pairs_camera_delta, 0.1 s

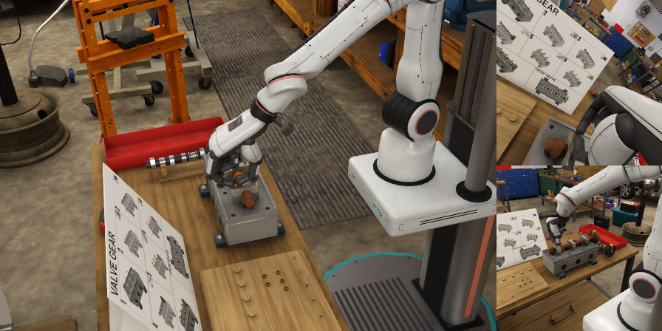R -32 50 1366, 6 82 57, -99 11 -5, 0, tips 24 54 155, 26 78 157, 9 64 89, -14 61 79, -31 59 72. Base. Camera 958, -5 -83 -56

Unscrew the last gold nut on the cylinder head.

position x=-1 y=+1 z=+0 rotation rx=-1.0 ry=-8.2 rz=-5.4 thumb thumb_x=+2 thumb_y=+11 thumb_z=-6 index index_x=+2 index_y=-10 index_z=-6 middle middle_x=+0 middle_y=+0 middle_z=+0 ring ring_x=+0 ring_y=+0 ring_z=+0 little little_x=+1 little_y=+0 little_z=+0 | base forward=+0 left=+0 turn_left=+0.0
